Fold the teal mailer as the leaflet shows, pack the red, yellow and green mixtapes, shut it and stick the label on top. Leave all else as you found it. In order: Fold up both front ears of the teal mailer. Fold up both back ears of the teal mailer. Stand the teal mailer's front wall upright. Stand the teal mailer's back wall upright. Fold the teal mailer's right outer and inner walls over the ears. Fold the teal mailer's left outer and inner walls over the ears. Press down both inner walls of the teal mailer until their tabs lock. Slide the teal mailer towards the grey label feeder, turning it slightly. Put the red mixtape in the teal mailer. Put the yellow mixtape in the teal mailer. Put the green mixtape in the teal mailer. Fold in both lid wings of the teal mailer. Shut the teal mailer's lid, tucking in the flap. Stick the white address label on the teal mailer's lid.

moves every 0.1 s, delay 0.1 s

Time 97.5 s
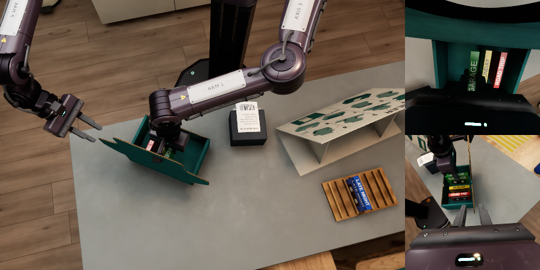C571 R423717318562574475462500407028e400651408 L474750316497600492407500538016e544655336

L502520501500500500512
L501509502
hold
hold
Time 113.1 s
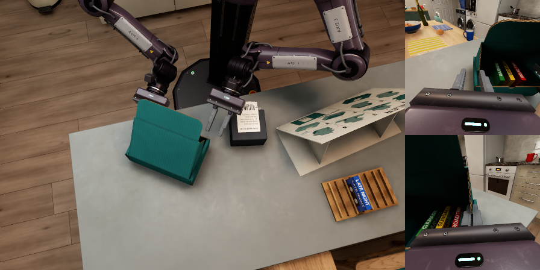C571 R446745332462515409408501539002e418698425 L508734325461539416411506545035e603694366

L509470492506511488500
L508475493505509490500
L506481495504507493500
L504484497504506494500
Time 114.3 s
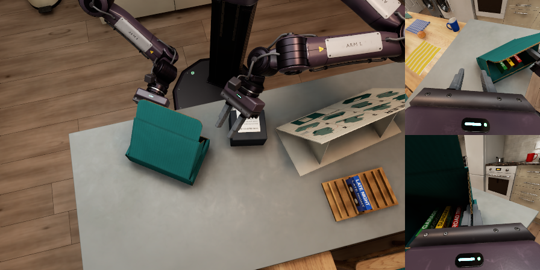C571 R446745331462515409408501539002e418698425 L514709317457568441440528575045e622660359

L487491501498512486500
L485493502497512486500e467501473
L485494502497512487505e467492475
L485493502497512487500e468488477
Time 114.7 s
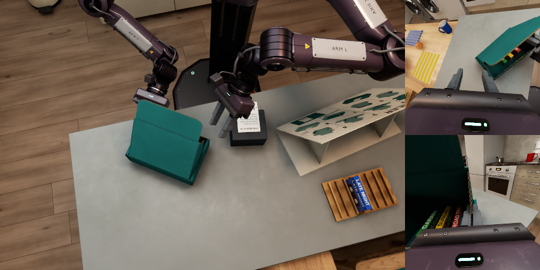C571 R446746331462515409408501539002e418698425 L508706317462575446461541583050e609662348

L485493502497512487500e469485479
L485493502497512487500e470479481
L485493502497512487506e471472483
L485493502497512487500e472466485
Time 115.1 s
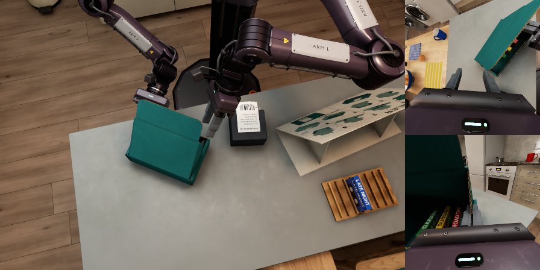C571 R446745331462515409408501538002e418698425 L501703317467579449487550586056e596655338

L485493502497512487506e471465488
L485493502497511487500e469467492
Re502500500 L484493503498511487500e469471494
L481495504499512487500e467475496
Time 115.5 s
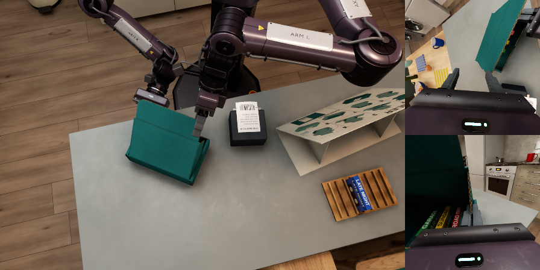C571 R446746331462515409408501538002e417698425 L495700317475583450513554583062e583639333

L475501507501511488500e460474499
L467511512506507490500e453476502
L467512512508504493500e456480505
L482506507
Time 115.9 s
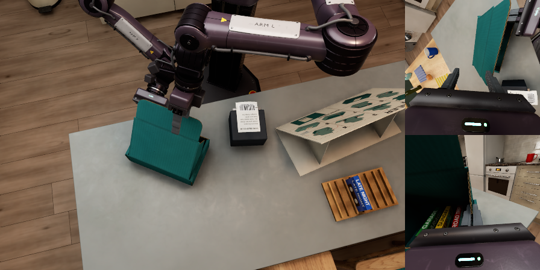C571 R446745331462514409408501539002e418698425 L482702321483589458533545583062e565628333

L497501503
hold
hold
L501499501501500500500
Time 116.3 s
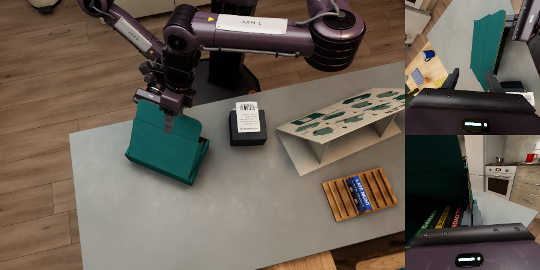C571 R446745331462514409408501539002e418698425 L479704322484590460534543584062e560625334

L500501501
L499514500505500498500e494499501
L499531501511500495500e488501501
L501532504514500494500e488502501
